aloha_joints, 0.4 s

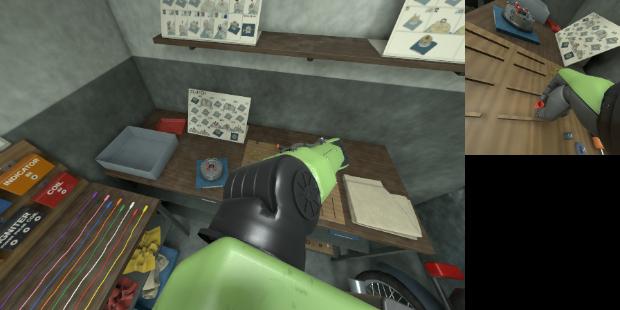R joints -48 53 40 41 62, 44 -635 32, 0 0 -100, 98 -20 0, 9, tips 15 30 124, 15 65 125, 6 43 74, -10 40 65. Torso joints 907. Base. Head -66 52. Camera 80 -69 805, 25 -56 -79, -91 -41 0
[-0.841, 0.924, 0.701, 0.718, 1.079, 0.10, 0.015, 0.030, 0.124, 0.015, 0.065, 0.125, 0.006, 0.043, 0.074, -0.010, 0.040, 0.065, 0.907, 0.000, 0.000, 0.000, -1.153, 0.909]

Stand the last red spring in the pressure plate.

[-0.843, 0.924, 0.704, 0.715, 1.078, 0.03, 0.015, 0.035, 0.124, 0.015, 0.060, 0.125, 0.006, 0.044, 0.074, -0.010, 0.040, 0.066, 0.907, 0.000, 0.000, 0.000, -1.152, 0.909]
